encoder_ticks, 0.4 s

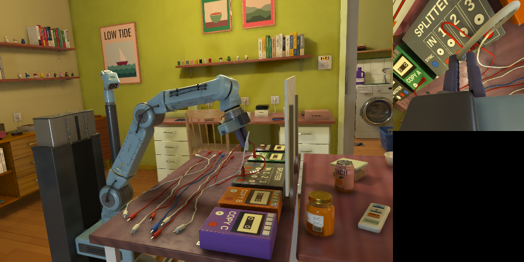R joints 0 25 -5 57 -27 92 -3, 649 -36 164, 36 -5 -93, -45 -88 -13, 11. Torso joints 174. Base. Camera 853 -972 392, -37 91 -19, 93 36 -7
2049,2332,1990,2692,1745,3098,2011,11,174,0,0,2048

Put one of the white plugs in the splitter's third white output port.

2080,2301,2000,2863,1796,2776,2016,0,174,0,0,2048
